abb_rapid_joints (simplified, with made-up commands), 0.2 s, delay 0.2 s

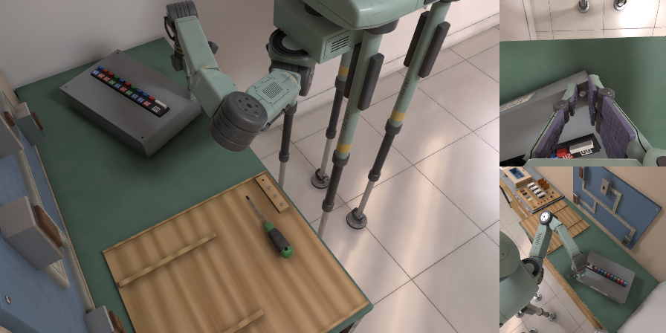R joints -38 110 65 138 58 91 80, 449 -173 95, 0 0 -100, 7 100 0, 15. Torso joints 560. Base. Camera 792 680 923, -32 -51 -80, -84 54 -1
MoveAbsJ [-38.4,109.5,64.6,137.7,58.4,91.4,79.6], v10, fine, tool0;
g_MoveTo 15.4;
Set_torso [560.3];
Set_base [0.0,0.0,0.0];

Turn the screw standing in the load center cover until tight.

MoveAbsJ [-37.4,110.3,65.4,136.8,58.5,91.0,26.7], v20, fine, tool0;
